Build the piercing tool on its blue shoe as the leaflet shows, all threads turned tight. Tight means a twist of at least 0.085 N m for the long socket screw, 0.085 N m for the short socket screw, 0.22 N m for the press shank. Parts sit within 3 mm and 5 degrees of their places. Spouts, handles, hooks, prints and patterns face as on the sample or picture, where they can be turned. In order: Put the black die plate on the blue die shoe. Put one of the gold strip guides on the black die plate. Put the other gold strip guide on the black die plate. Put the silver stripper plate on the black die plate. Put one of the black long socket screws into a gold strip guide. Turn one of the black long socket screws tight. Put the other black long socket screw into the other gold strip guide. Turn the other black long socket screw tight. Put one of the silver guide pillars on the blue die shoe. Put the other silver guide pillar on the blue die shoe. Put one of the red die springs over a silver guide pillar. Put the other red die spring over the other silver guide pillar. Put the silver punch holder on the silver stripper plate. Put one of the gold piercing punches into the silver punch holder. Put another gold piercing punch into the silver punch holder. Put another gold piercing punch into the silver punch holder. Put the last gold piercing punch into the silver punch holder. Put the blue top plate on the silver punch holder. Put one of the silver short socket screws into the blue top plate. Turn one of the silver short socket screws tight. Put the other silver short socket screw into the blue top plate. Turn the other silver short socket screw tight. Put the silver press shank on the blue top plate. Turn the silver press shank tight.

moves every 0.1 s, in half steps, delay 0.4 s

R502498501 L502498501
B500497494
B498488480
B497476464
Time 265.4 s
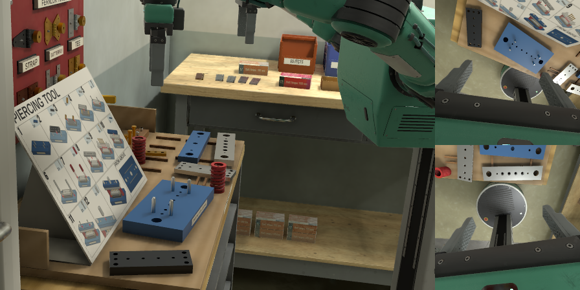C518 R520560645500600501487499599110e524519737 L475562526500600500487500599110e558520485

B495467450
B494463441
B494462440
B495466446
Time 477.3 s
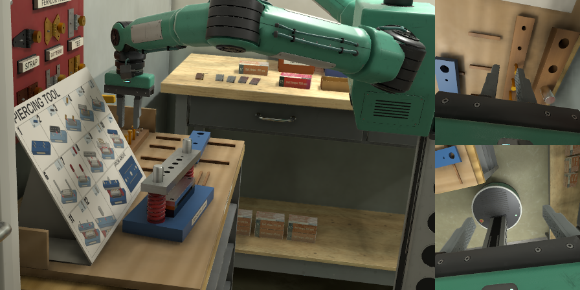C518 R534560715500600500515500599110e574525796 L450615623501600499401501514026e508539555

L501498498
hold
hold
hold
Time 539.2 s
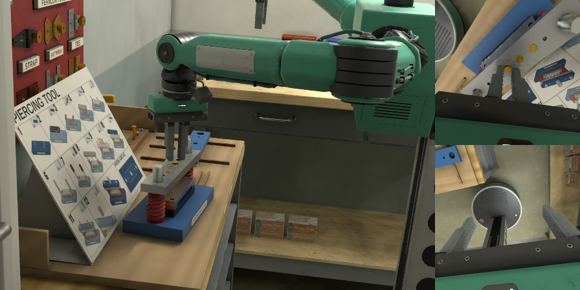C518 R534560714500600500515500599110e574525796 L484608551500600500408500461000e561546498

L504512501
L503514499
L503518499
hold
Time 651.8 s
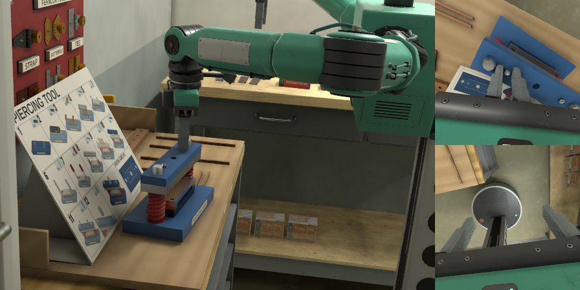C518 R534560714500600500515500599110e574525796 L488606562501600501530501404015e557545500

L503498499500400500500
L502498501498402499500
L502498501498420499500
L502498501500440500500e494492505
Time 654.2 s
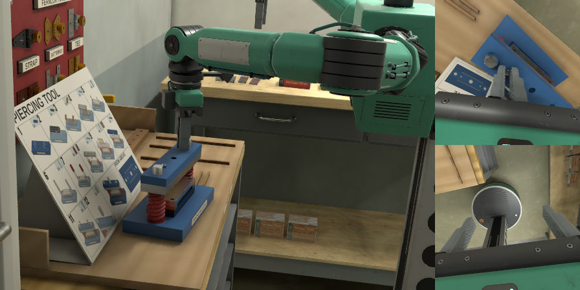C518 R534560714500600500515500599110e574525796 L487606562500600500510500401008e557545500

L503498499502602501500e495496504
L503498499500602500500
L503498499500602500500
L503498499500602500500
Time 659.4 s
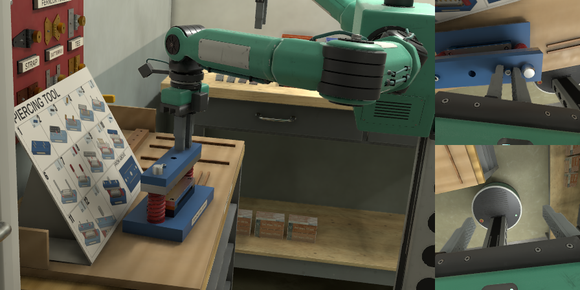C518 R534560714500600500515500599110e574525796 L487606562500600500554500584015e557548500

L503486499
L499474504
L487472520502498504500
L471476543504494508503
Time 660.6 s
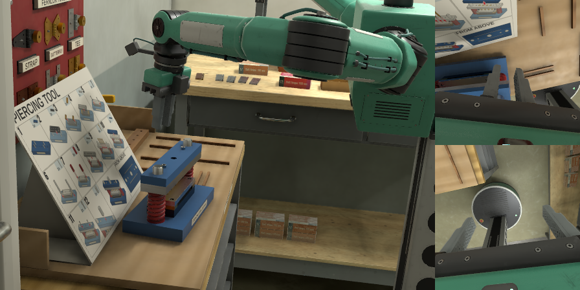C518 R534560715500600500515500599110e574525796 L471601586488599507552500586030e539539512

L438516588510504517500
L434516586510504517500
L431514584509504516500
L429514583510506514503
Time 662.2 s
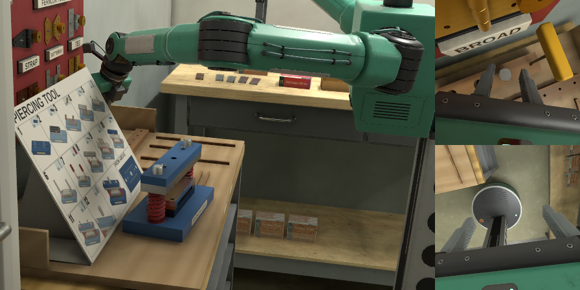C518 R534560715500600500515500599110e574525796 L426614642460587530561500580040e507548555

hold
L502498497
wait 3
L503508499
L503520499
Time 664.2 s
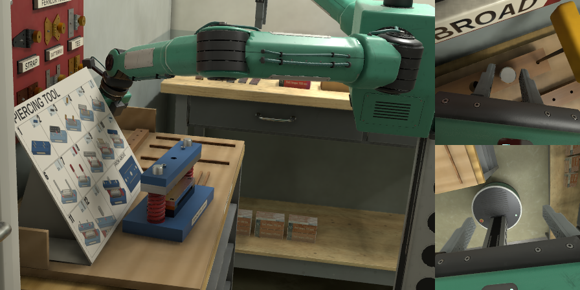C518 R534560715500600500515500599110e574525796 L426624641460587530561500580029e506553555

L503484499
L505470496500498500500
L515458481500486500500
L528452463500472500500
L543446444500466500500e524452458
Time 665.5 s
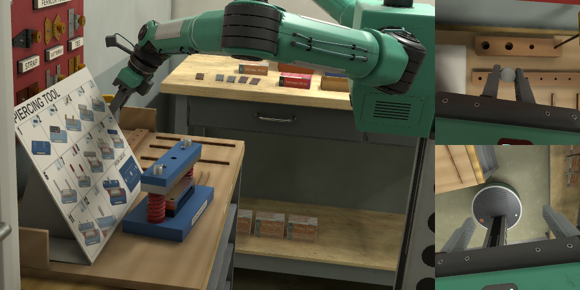C518 R534560715500600500515500599110e574525796 L445604616451586510520500598023e520538532

L560474405498464499500e558494447
L558476404498464499500
L557480401500462500500
L555484397500462500500
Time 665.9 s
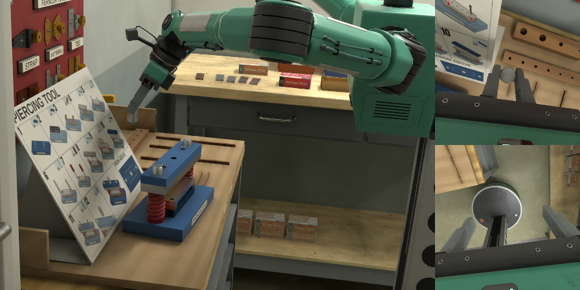C518 R534560715500600500515500599110e574525796 L458597596450587496492499600024e533536519

L552488398498464499500
L551494397498464499500
L547498399498464499500
L541504412498466499500
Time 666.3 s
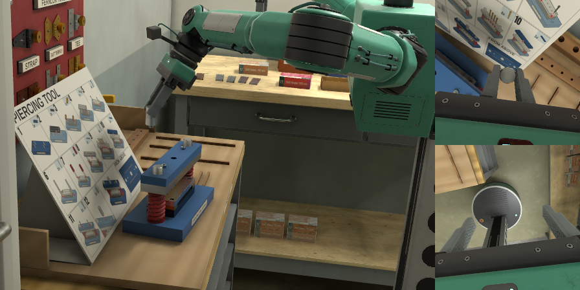C518 R534560715500600500515500599110e574525796 L470593574453587483465499594024e548539506

L531512429500470500500
L520518456500478500500
L511520481498486499500
L503510495
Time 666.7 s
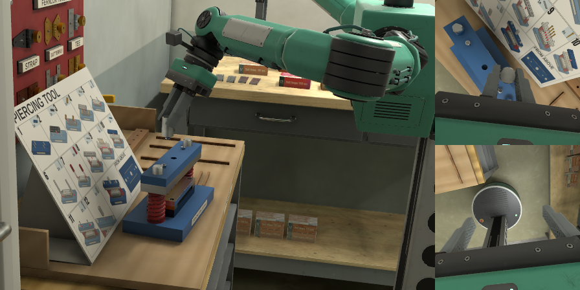C518 R534560714500600500515500599110e574525796 L480593553459587471441500581024e562547497

L503500499500498500500
hold
hold
hold
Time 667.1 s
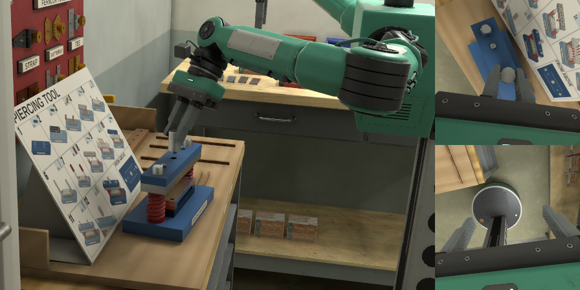C518 R534560714500600500515500599110e574525796 L483597547464587466432500574024e565550496

hold
L501498503
L501498506
L502496504
hold
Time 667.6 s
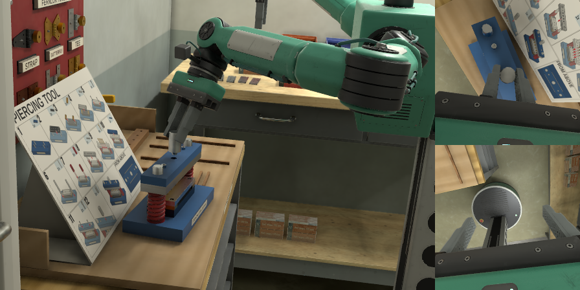C518 R534560714500600500515500599110e574525796 L483597546464587466432500573024e565550496

hold
hold
L502500501
L502504501
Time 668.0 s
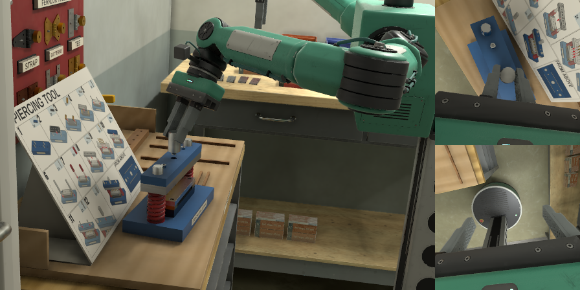C518 R534560714500600500515500599110e574525796 L483597547464587466432500573024e565550496

L504506501e499492502
L504506501498500499500
L502504501
L502506501
L503504502
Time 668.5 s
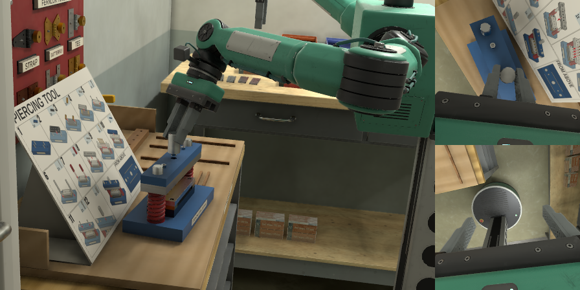C518 R534560714500600500515500599110e574525796 L483598547464587466432500573023e565549496

L503496502
hold
hold
hold
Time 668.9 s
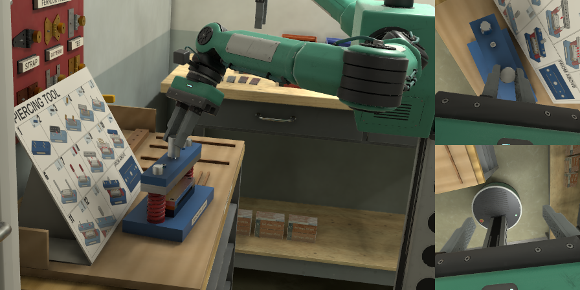C518 R534560714500600500515500599110e574525796 L483599547464587466432501573023e565549496

hold
hold
L503498502500500500510
L503498502498500499508
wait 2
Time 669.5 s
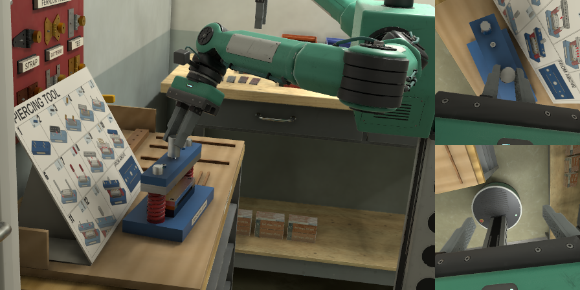C518 R534560714500600500515500599110e574525796 L483599547464587466432500573023e565549496

L503498499501500498500
L503500499507500493500
L502500501513500487500
L503502502518500481500
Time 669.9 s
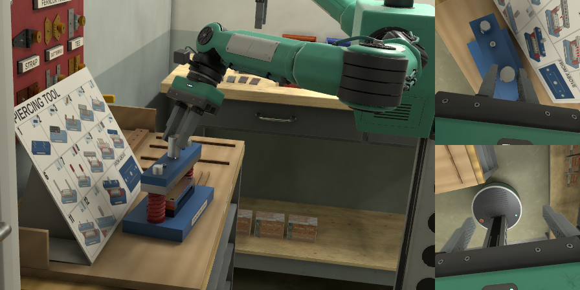C518 R534560714500600500515500599110e574525796 L483599547464587465432501573031e564549496

L503502502520500477500
L503502502523500477500
L505502503523500477500
L505504503520500477500
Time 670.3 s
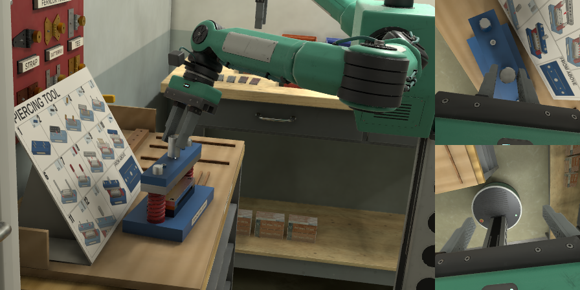C518 R534560714500600500515500599110e574525796 L483600547473593474432501573031e565549496

L503504502519500479500
L503502502518500481500
L504500501515500486500
hold
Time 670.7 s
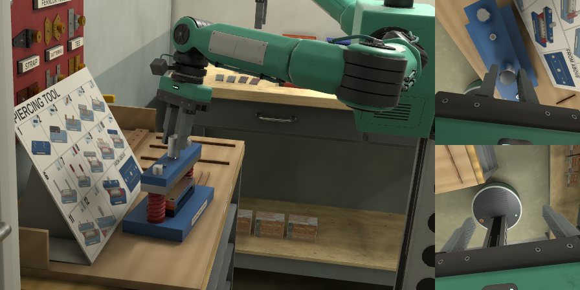C518 R534560714500600500515500599110e574525796 L483601547490599490432500573031e563548497

hold
L503498502
hold
L502498501500502500490
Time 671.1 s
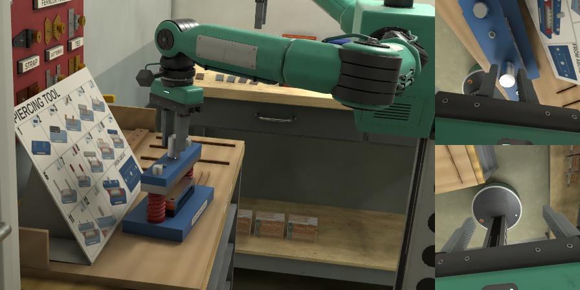C518 R534560714500600500515500599110e574525796 L484602547500600500432500573031e562548497

L503500502500512500500
L504500505500524500500
L505500503500542500500
L505500503500560500500e496496502
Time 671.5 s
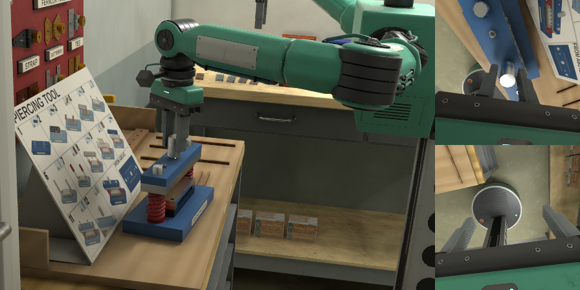C518 R534560714500600500515500599110e574525796 L484602547500600500432500574029e562548497

L505500503500574500497
L505500503500576500500
L505500503500568500500
L503500502500552500505
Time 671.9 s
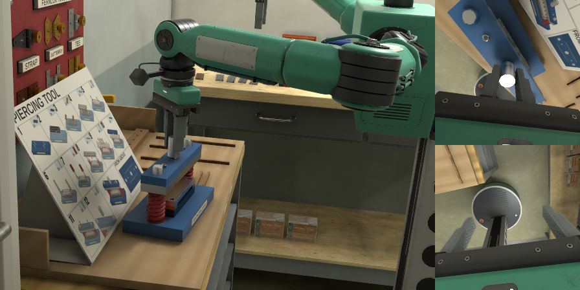C518 R534560714500600500515500599110e574525796 L484602548500600500458500591024e562548497

L503500502500520500500
L503500502500494500500
L503498502500482500500
L503498502500470500500e495490504
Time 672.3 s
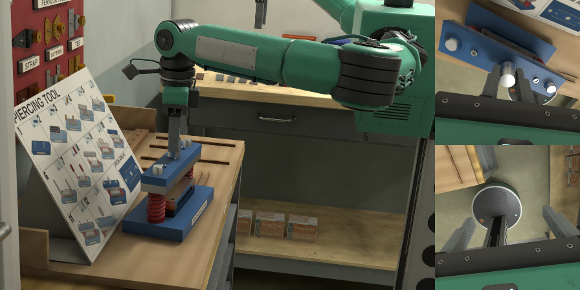C518 R534560714500600500515500599110e574525796 L484602548500600500506500600026e562549497

L503498499500454500500
L502496501499438502500
L502496501500420500500
L502496501500406500500
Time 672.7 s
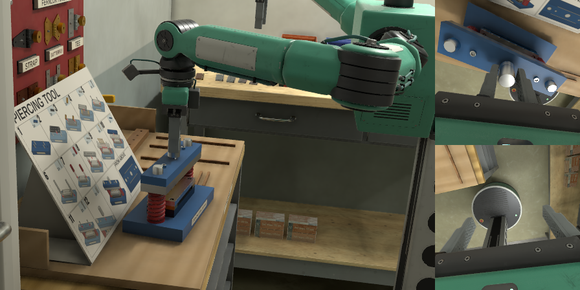C518 R534560714500600500515500599110e574525796 L484602548501600500493500600029e562548497

L502498501500400500500
L503498502500398500500e495490504
L504498501500398500500
L502496501499400502500
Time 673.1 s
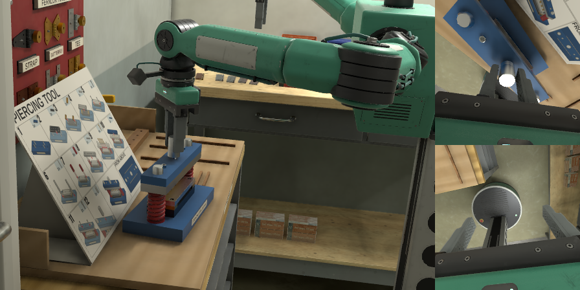C518 R534560714500600500515500599110e574525796 L484602548501600500439500579029e562548497

L502498501498400499500
L502498501500400500500
L503498502500400500500
L504498501500400500500e499490502
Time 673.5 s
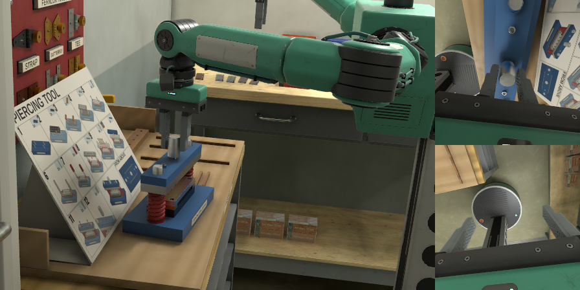C518 R534560714500600500515500599110e574525796 L484602548500600500401500514029e562548497

L502498501500400500500
L502496501499400502500
L503498502498398499500
L502498501500398500500
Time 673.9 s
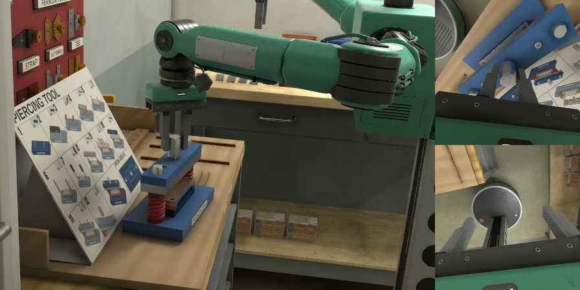C518 R534560714500600500515500599110e574525796 L484602548501600500419501441029e562547497

L502498501500400500500
L503498502500400500500e495492504
L502498501500400500500
L502496501499400502500
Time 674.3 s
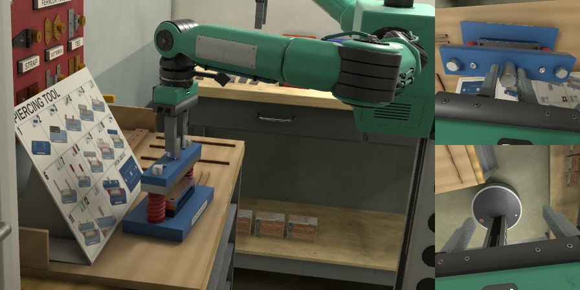C518 R534560714500600500515500599110e574525796 L484602548501600501483501401029e562548497

L504498501498398499500
L504498501498398499500
L502498501500400500500e496494502
L502498501500400500500
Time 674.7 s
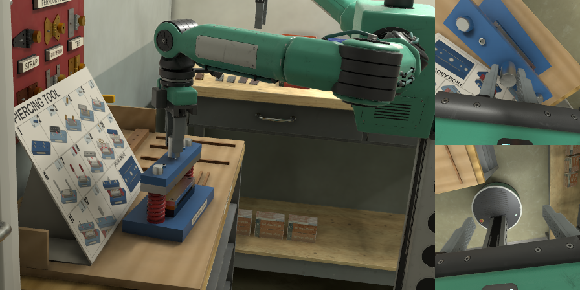C518 R534560714500600500515500599110e574525796 L484602548500600501556501417029e562547497

L502496501500400500500
L502498501500406500500
L502498501500424500500e495490504
L503498499498446499500
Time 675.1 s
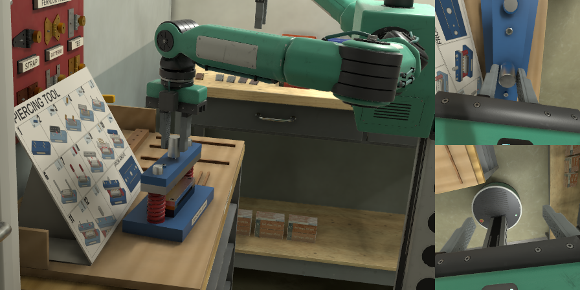C518 R534560714500600500515500599110e574525796 L484602548500600501598500481029e562547497

L503496502500472500500
L503498502
hold
hold
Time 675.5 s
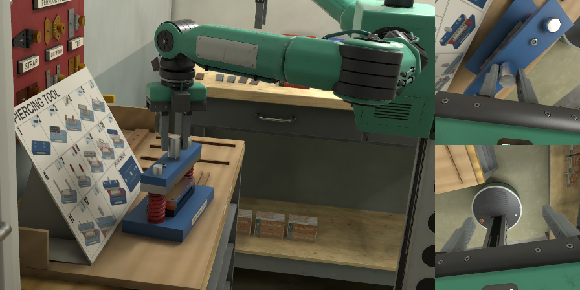C518 R534560714500600500515500599110e574525796 L484602548500600500592500538029e562546498

L502498501500510500492
L502498501500522500500
L503496499499540502500
L503496499499560502500
L502496501500580500500
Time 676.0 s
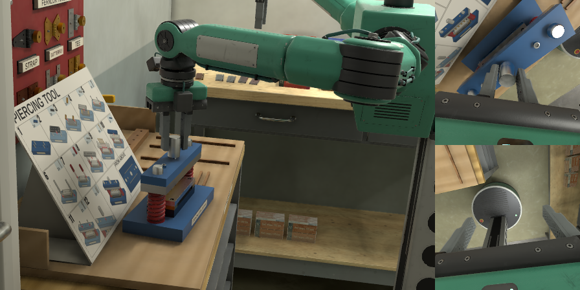C518 R534560714500600500515500599110e574525796 L484602548500600501591499540029e562546497

L502496501500594500500
L502496501499600502500e496496502
L502496501500602500500
L502496501500602500500
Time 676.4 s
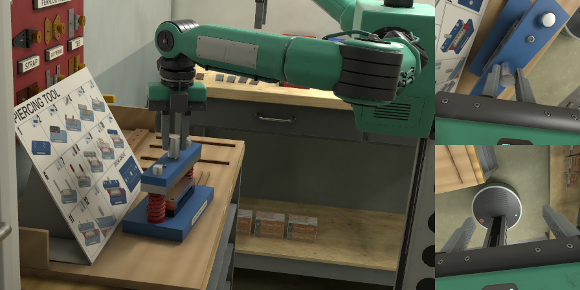C518 R534560714500600500515500599110e574525796 L484602548500600501600500504024e562547497

L502496501502602501500
L502496501502602501500e500498500
L502496501502604501500
L502496501502604501500
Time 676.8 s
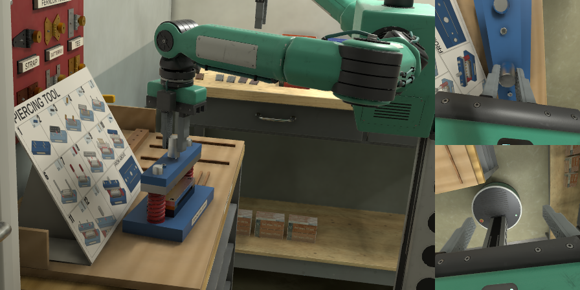C518 R534560714500600500515500599110e574525796 L484602548501600500575500434024e562547497

L502496501502602501500e496498502
L502496501502602501500
L502496501502602501500
L502496501502602501500
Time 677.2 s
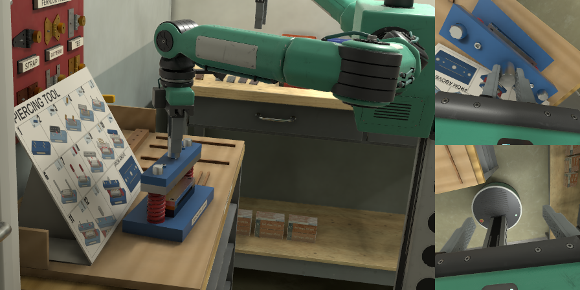C518 R534560714500600500515500599110e574525796 L484602548501600500506500400024e562548497

L502496501502602501500e496496502
L503496502503602499500
L503496502503602499500
L503496502503602499500
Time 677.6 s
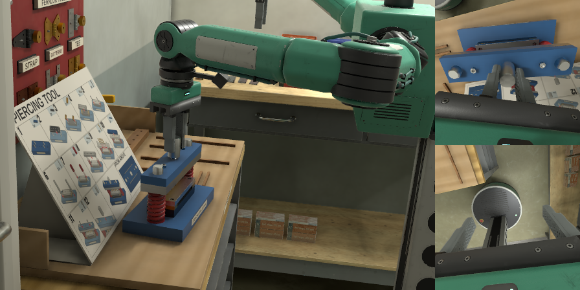C518 R534560714500600500515500599110e574525796 L484602548501600500434500425024e562548497

L503496502503602499500e495492504
L503496502500602500500
L503496502500602500500
L503496502500602500500
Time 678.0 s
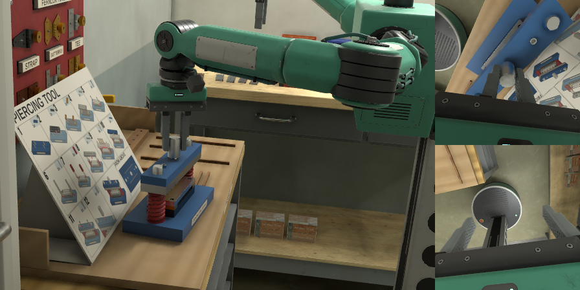C518 R534560714500600500515500599110e574525796 L484602548501600500400501493024e562548497

L503496502500602500500
L503496502500602500500
L503498502500600500500e496496502
L503496502500582500500
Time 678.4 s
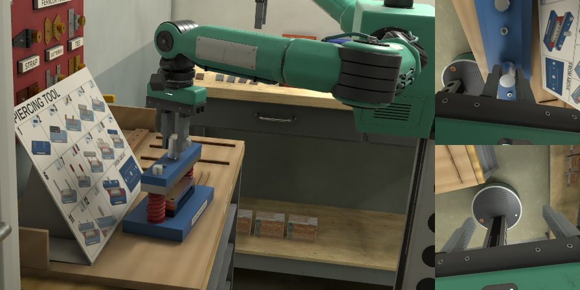C518 R534560714500600500515500599110e574525796 L484602548501600500424500565024e562548497

L503496502500558500510
L503496502500528500505
L503496502500500500500
L502498501500482500500
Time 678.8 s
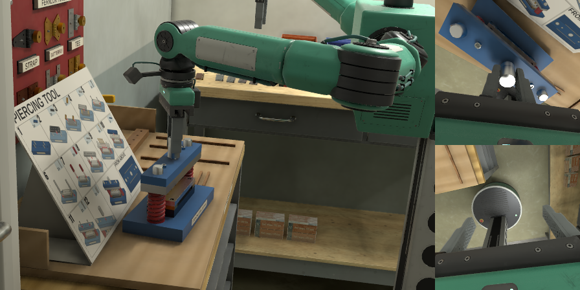C518 R534560714500600500515500599110e574525796 L484602548500600500489500599024e562548497

L503500499500472500500
L503498499500456500500
L502498501500440500500
L502498501500422500500e496494502
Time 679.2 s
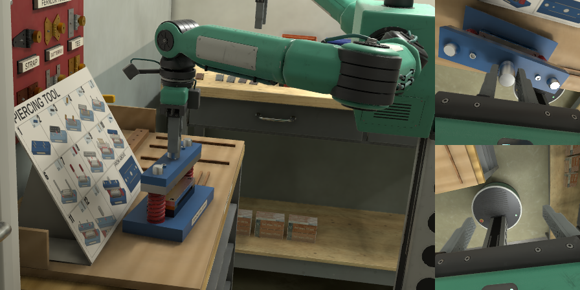C518 R534560714500600500515500599110e574525796 L484602548500600500505500600029e562548497

L502496501500408500500
L503496502500400500500
L503498502500400500500e496496502
L502498501500400500500
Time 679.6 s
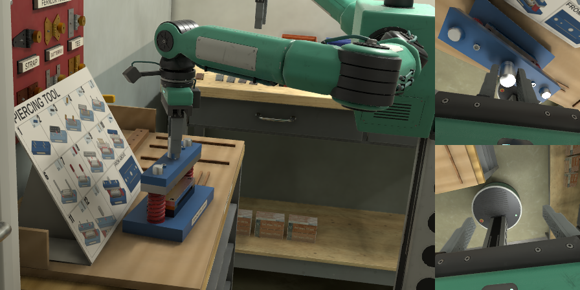C518 R534560714500600500515500599110e574525796 L484602548501600500466500594029e562548497

L502496501500398500500
L503498499500400500500
L503498499500400500500e499492502
L503498502500400500500
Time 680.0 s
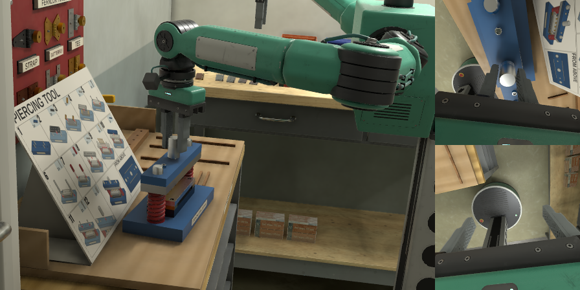C518 R534560714500600500515500599110e574525796 L484602548501600500411501546029e562548497

L502496504500400500500
L502498501498398499500
L503498499498398499500
L502498501500400500500e500496500
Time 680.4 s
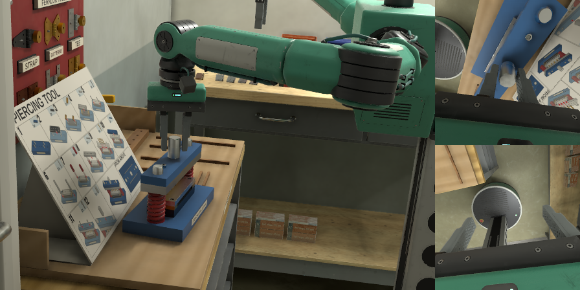C518 R534560714500600500515500599110e574525796 L484602547501600501404501471029e562547497

L502496501500400500500
L503496502500400500500
L503498502498400499500
L502498501498400499500e496492502
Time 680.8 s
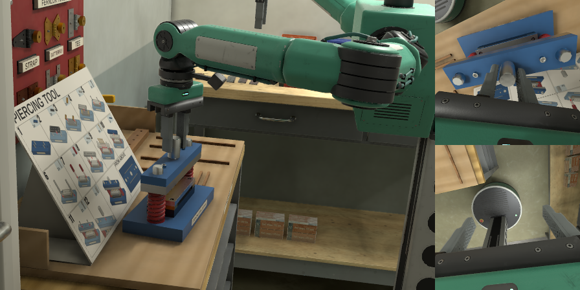C518 R534560714500600500515500599110e574525796 L484602548501600501452501412029e562548497

L502496501499398502500
L502496501499400502500
L503498499500400500500
L502498501500400500500e495490504
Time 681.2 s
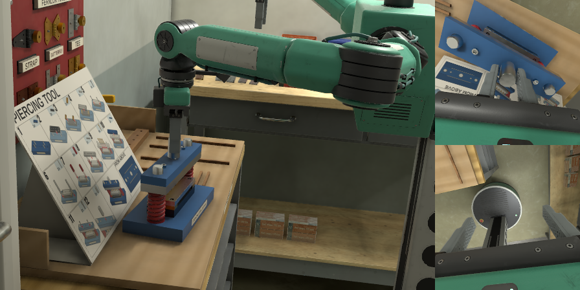C518 R534560714500600500515500599110e574525796 L484602548501600501526501404029e562547497

L502498501500400500500
L503496502500400500500
L504498501501402498500
L503498499498418499500
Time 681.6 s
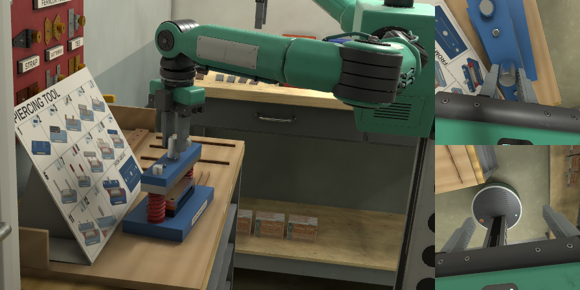C518 R534560714500600500515500599110e574525796 L484602548500600501586500449029e562547497

L502498501498440499500
L502496504500468500500
L502496501
hold
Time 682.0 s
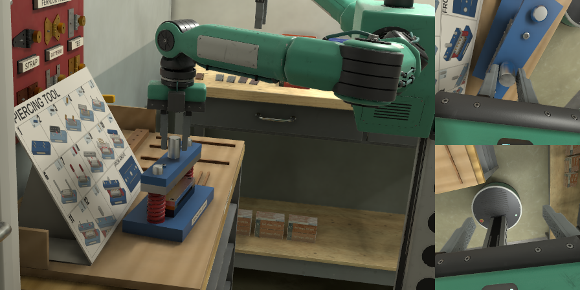C518 R534560714500600500515500599110e574525796 L484602548500600501598500521029e562547497

hold
L503498502500510500492
L503498502500522500500
L503498502500540500500e496496502
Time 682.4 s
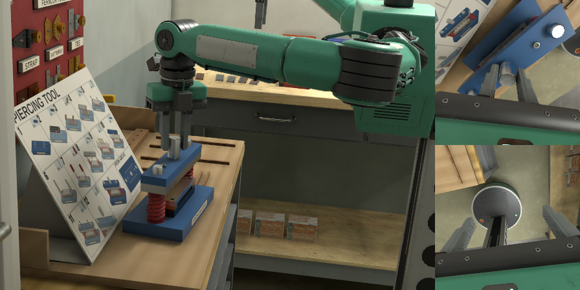C518 R534560714500600500515500599110e574525796 L484602548500600500591500541029e562547497

L502498501500560500500
L502498501500578500496
L503498502500594500500e500496500
L503498502502600501500
